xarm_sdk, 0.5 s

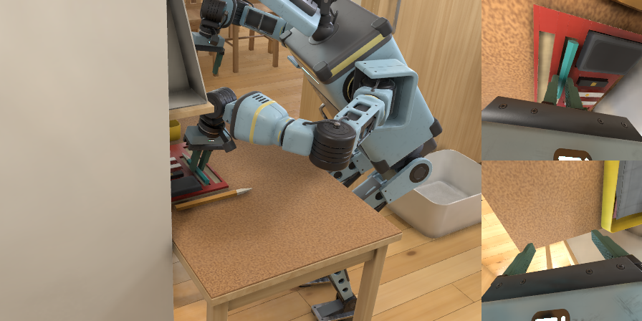R 488 -242 129, 22 -2 -98, 95 24 20, 110. L 592 238 34, 23 -17 -96, 96 22 19, 15. Base. Camera 845 1503 796, -25 -83 -50, -96 26 4
right.set_servo_cartesian([487.8, -241.5, 129.0, 168.2, 4.2, 103.3])
right.set_gripper_position(847)
left.set_servo_cartesian([591.6, 238.4, 34.2, 168.7, 12.1, 100.6])
left.set_gripper_position(115)
base.move(0.0, 0.0, 0.0)

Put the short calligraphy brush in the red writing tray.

left.set_servo_cartesian([591.5, 238.1, 30.6, 168.7, 12.1, 100.6])
left.set_gripper_position(86)
base.move(0.0, 0.2, 0.0)
